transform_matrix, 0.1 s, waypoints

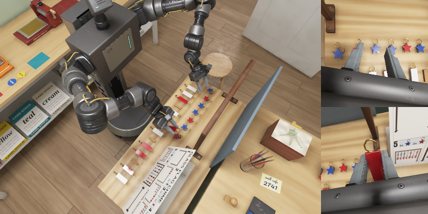R 612 -162 216, 66 5 -75, 7 -100 0, 27. L 598 176 171, 61 -16 -78, -24 -97 0, 42. Base. Camera 767 -461 1143, -28 35 -90, 80 59 -2
right matrix: 0.749 0.068 0.659 0.612 0.050 -0.998 0.047 -0.162 0.661 -0.002 -0.751 0.216; gripper: 0.027
left matrix: 0.753 -0.245 0.611 0.598 -0.188 -0.970 -0.157 0.176 0.631 0.003 -0.776 0.171; gripper: 0.042
base: 0.000 0.000 0.000

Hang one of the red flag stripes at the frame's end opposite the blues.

right matrix: 0.508 0.099 0.856 0.678 0.051 -0.995 0.085 -0.117 0.860 0.001 -0.511 0.296; gripper: 0.021
left matrix: 0.921 -0.100 0.378 0.543 -0.093 -0.995 -0.037 0.165 0.379 -0.001 -0.925 0.091
